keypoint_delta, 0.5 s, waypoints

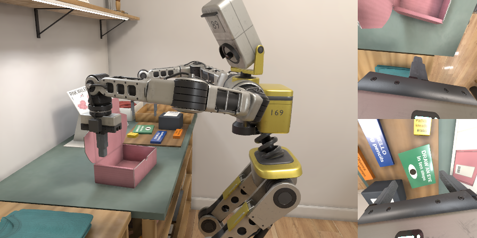R -185 393 1647, 0 100 -1, -100 0 7, 110. L -229 336 893, 0 100 0, 96 0 -26, 0. Base. Camera 499, 0 25 97, 100 -1 0

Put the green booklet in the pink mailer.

R498500503500501502499500502 L500501500500499499500499499 B500500500
